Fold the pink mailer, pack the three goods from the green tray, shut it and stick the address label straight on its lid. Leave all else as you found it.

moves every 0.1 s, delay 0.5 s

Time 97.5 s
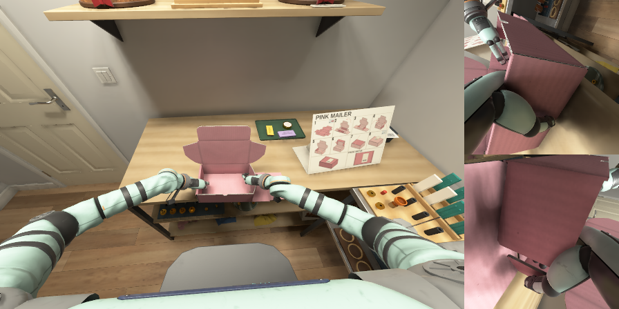C550 R521660349505563577400509499023t511520604i517555605m503555605e596608274 L462665336495591541400499492005t510470604i518453604m503452604e394598269 E496549

R502478496490500500500t500501500
R502476496485501500500t498501500i500503500m500503500 L498511500
R504478496484503502500
R507481496484505505500t498499500i500504500m500504500 L498510500
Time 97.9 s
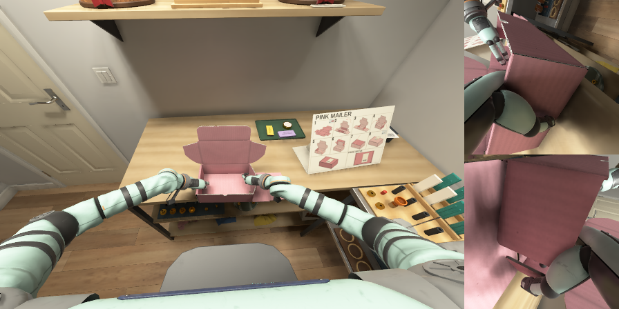C550 R521659348505564577400509499027t514517604i518556606m503556605e596608274 L462665336495591541400499492005t510470604i518453604m503452604e394598269 E496549

R510486495485509507500t499498500
R513489494486512509500m500503500 L498509500
R514490494487512510500t500496500i500503500m500504500
R515492494487513510500t500498500m500502500 L498508500
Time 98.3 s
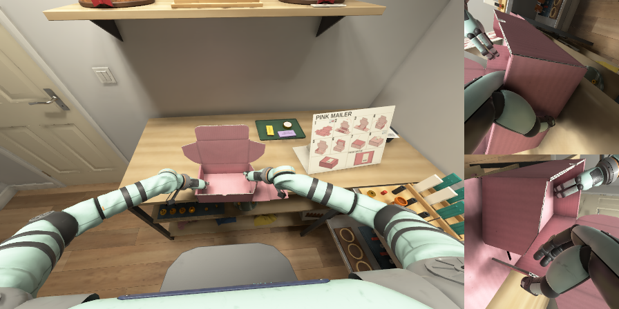C550 R523650345506575566400508499029t514518604i518559606m503559605e601601279 L462665336496591542400499492005t511470604i518453604m503452604e394598269 E496549

R515492494488513510500t500495500i500505500m500505500
R514492493488513510500t500498500i500502500m500502500 L498507500
R513492492487513510500t500494500i500505500m500505500
R514492493487513510500t500498500i500502500m500502500 L498506500
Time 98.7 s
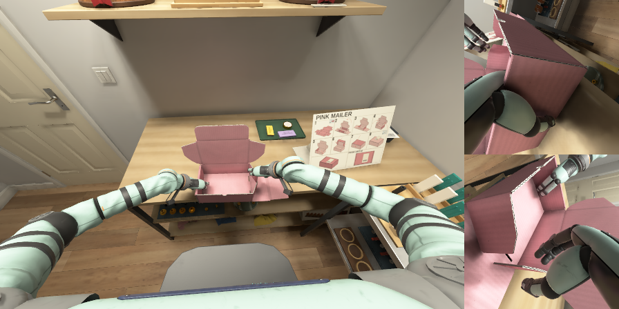C550 R528645342505588547401498513034t513516604i518562606m503563605e607594280 L462665336496591542400499492005t511470604i518453604m503452604e394597268 E496549

R514492492488513510500t500494500i500506500m500506500
R513491491488513510500t500498500i500502500m500502500 L498505500
R513492491488513510500t500493500i500506500m500506500 L498505500501501500500
R512492491488513510500t500497500i500502500m500502500 L499504500
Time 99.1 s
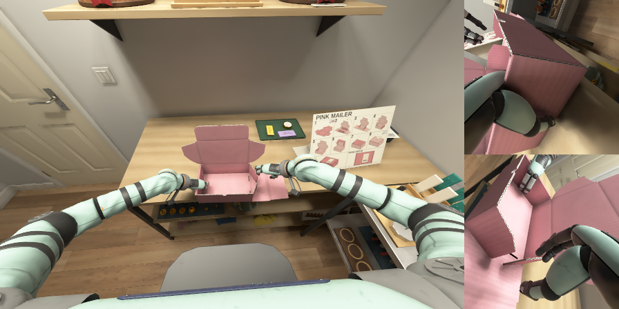C550 R535642338498596529407488534042t512513604i518566606m503567605e613590275 L461665335496591542400499492005t511470604i518453604m503451604e394597268 E496549

R512491491488513510500t500493500i500506499m500506500
R512491490487513509500t500498500i500502499m500502500 L498503500
R511491490487513510500t500494500i500507500m500506500
R510491491489512509500i500505500m500505500 L499503500
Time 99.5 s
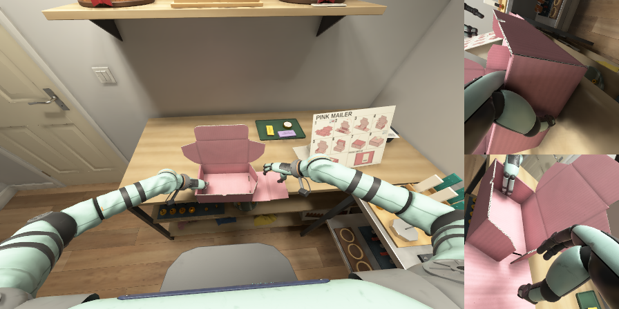C550 R541638333487598511418483555051t512508604i518571606m503571605e619586270 L461665335496591542400499492005t511470604i518452604m503451604e394597268 E496549

R506494494493508506500 L499502500
hold
hold
hold
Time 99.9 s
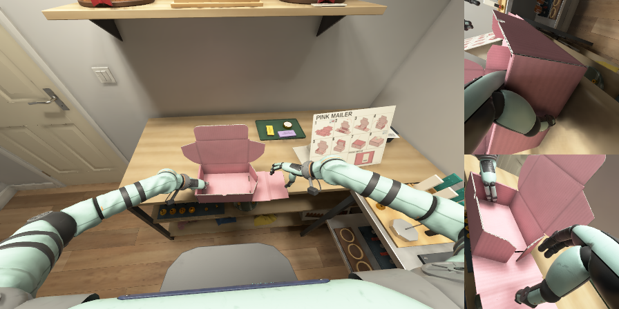C550 R546634329473596496434484573061t512503604i518576605m503576605e624581265 L461664335496591542400499493005t511469604i518452604m503451604e394597268 E496549

hold
hold
R499498499
hold
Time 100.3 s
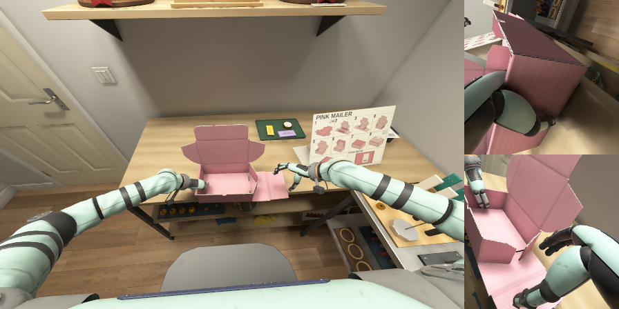C550 R549633327466593491442487581070t512498604i518581605m503581605e627578261 L461664335496591542400499493005t512469604i518452604m503451604e394597268 E496549

R499499499
hold
Lt502489496m500502499
R499500500502501500500t500498500i500502500m500502500
R499504498509510500500t500497500i500503500m500503500e496523476
R499507496517520500500i500502500m500502500e486550450
R500508494521524501500t500496500i500503500m500504500e468567432
R503508493522526501500t500498500i500502500m500502500
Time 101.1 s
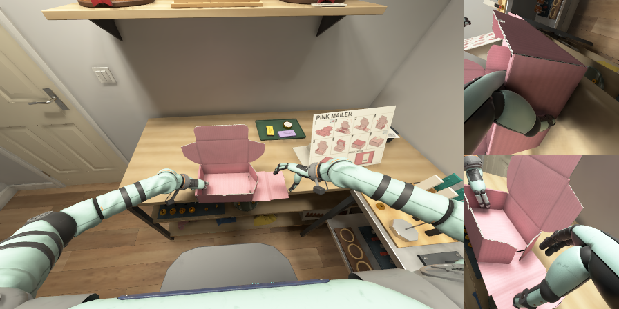C550 R549633326466593491442487581070t512498604i518581605m503581605e627578261 L461664335496591542400499493005t512469604i518452604m503451604e394597268 E496549

R505510492522526500500t501496499i500504499m500505500
R504511492519523500500
R502507494512515499500e459519465
Re502498496
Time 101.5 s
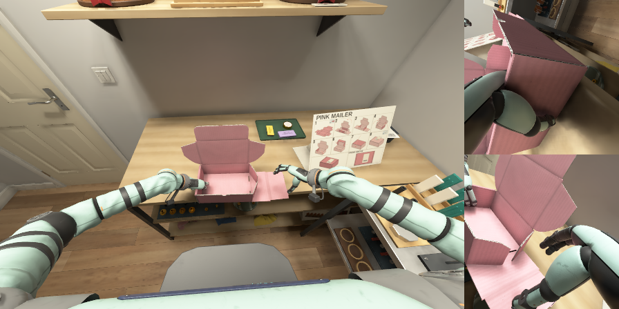C550 R548635326465593508454475586075t512496604i518583605m503583605e624588250 L461664335496591542400499493005t512469604i518452604m503451604e394597267 E496549

Rt500499500e521489510
R501500501e526486515
Re527484518
Rt500503501i500499501m500498500e527483521
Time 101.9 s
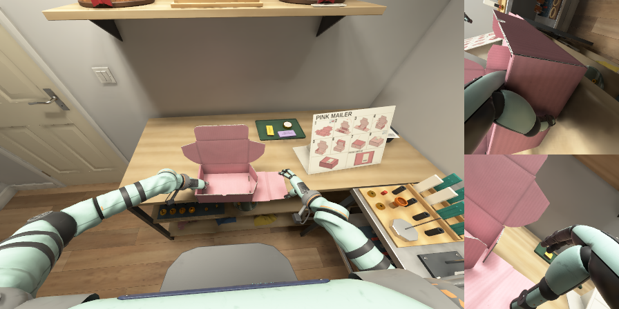C550 R551639325473584547487448584081t513492604i518587604m503588605e599614219 L461664336496591542400499493005t511469604i518452604m503451604e394597268 E496549

R500502498505505501500t500499500i500501500m500501500e502498500
R503508495512512501500
R505513492515516501500e430531450
R506517491515516500500e428524458
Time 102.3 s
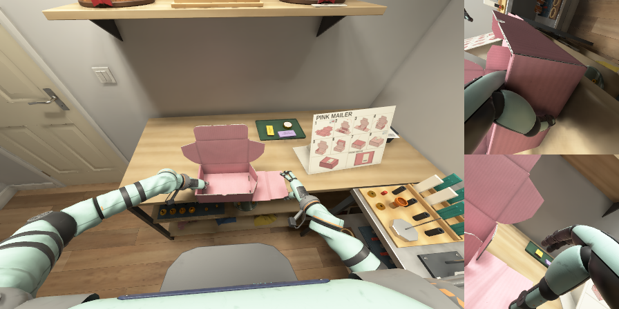C550 R551639324476582552491445583081t513490603i518588604m503588605e605610221 L461665335496591542400499493005t512469604i518452604m503451604e394597268 E496549

R506520491514514499500e450513477
R505521492513513500500i500503499 Lt501490496
R505520495512511500500
R504521498510508500500
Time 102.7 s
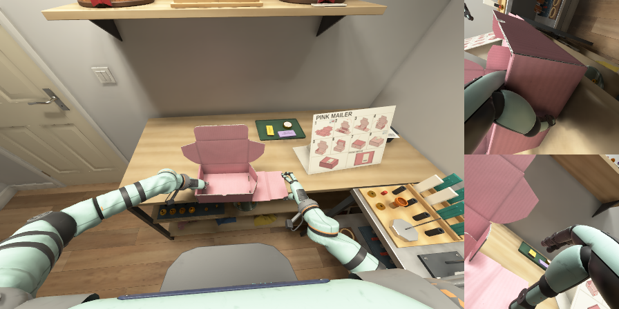C550 R552641323480577561498438578081t513490603i518587605m503589605e603611219 L461665335496591542400499493005t512470604i518452604m503451604e394597268 E496549

R502520503506504500500
R500517509502502500500
R500510514500501501500
R500502517
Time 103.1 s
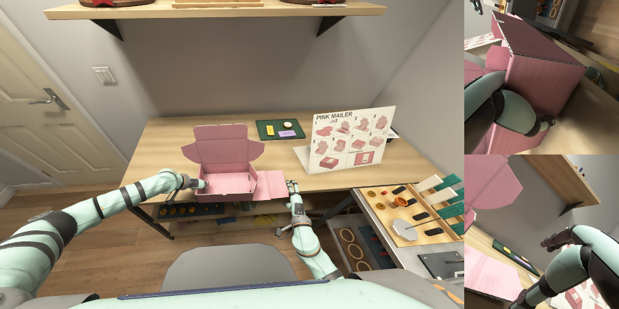C550 R556649320495562578514423562081t513489603i518586605m503589605e583618208 L462664336496591542400499493005t511469603i518452605m503451604e395597268 E496549

R501495515499499505500
R502489510499497511500
R502483507496495514500
R500479506493493514500
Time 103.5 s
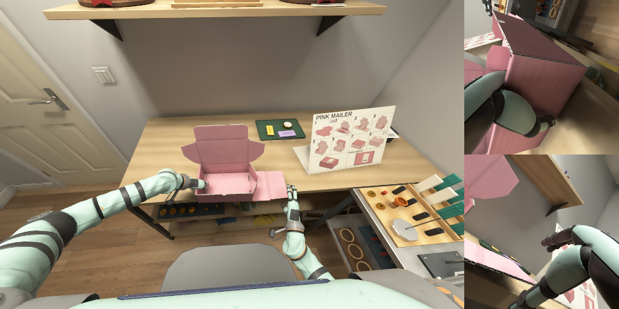C550 R557658322501553585519417552081t513489603i518588604m503589605e581621214 L461664336496591542400499493005t511470603i518452604m503451604e394597268 E496549

R497479506490493511500
R494479506490494508500t500501500
R492478507491494506500
R488478508489494504500
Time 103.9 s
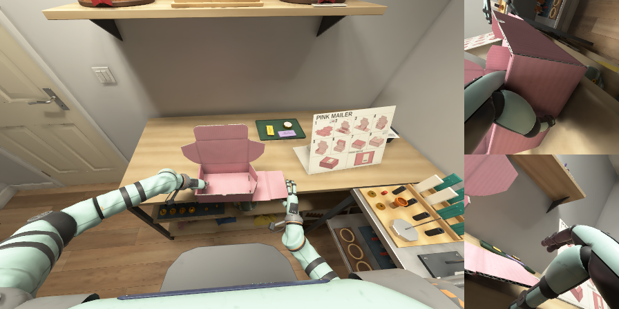C550 R557657328495554584525419553081t513489603i518589604m503589605e582622219 L462664335496591542400499493005t511470603i518452604m503451604e394597268 E496549

R484480509485494503500t502501501
R480484508482494500500
R478486507481495497500t501500500
R477488505482496495500t499500500
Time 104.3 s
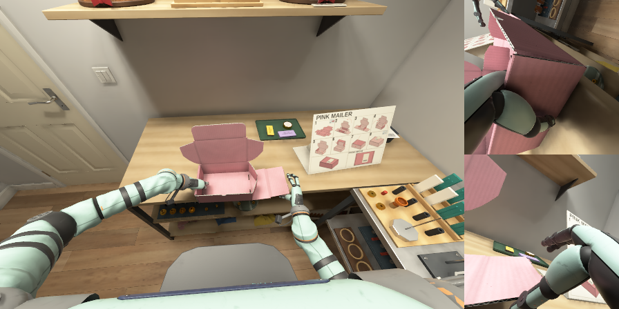C550 R555649330477563575532433566081t512489603i518589604m503589605e581621215 L461665336496591542400499493005t511470603i518452604m503451604e394597268 E496549

R478490504483494494500
R484495502484491493500
R491500500486489493500
R494501500488487495500
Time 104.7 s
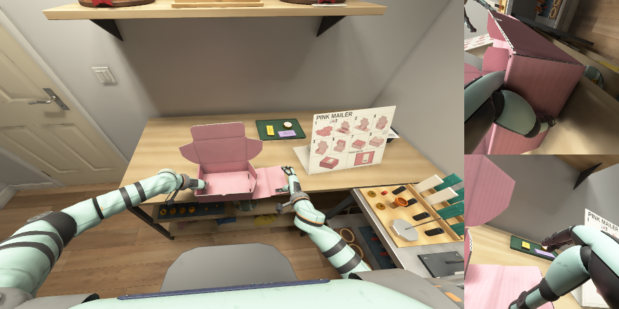C550 R548640333469575558528449581081t513490603i518589604m503589605e596617228 L461665335496590542400499493005t511470603i518453604m503452604e394597268 E496549

R496502499490487495500
R498501498494487495500
R498501496497486495500t500501500i500499500m500499500e518481515
R499500494501484496500e520480509
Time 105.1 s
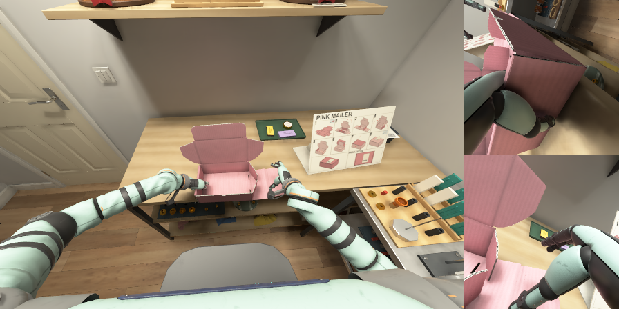C550 R540638334474590534515469594081t513490603i518589604m503589605e599616244 L462665335496590542400499493005t511470603i518452604m503452604e394597268 E496549

R500499493504483497500m500498500
R501499492505483497500
R501498493506484497500t500501501i500502500
R501498494507484497500
